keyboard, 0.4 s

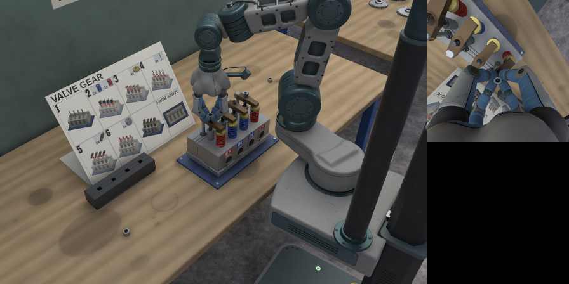R -15 802 1020, 0 100 0, -70 0 -72, 13, tips 0 -16 157, 16 0 157, 0 16 157, -16 0 158. Base. Camera 996, -1 67 75, 100 1 0

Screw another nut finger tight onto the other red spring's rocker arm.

> e50 x13
